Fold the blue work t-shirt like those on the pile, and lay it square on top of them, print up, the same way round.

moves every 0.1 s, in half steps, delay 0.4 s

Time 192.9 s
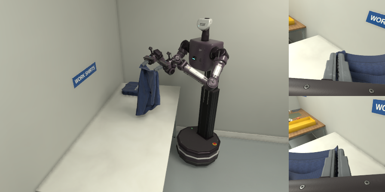C528 R489650668434526430428503569004e562695761 L515650637415526454452495587003e633681631

R485534465506500496500 L485534465505500494500e495512517
R484530462504500495500 L484530462504500495500
R484526462504500495500 L485526460504500495500
R486520463503500497500 L486522463
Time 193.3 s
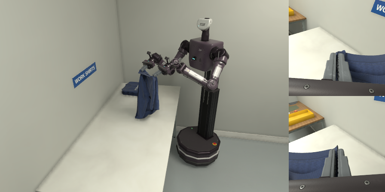C528 R486660665436533431428505569004e562695761 L512660633417533455451494587003e635685634

R488512468502500496500 L488514468502500496500
R491508476 L492510474
R497504488501498498500 L498504486503498499500
hold
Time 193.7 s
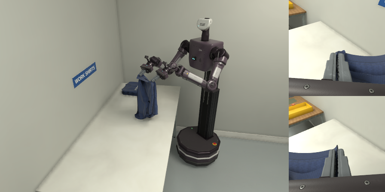C528 R482668656437538432428504569004e559692758 L508668625418538457451493587003e634688638

hold
R503496503
L502498501
hold
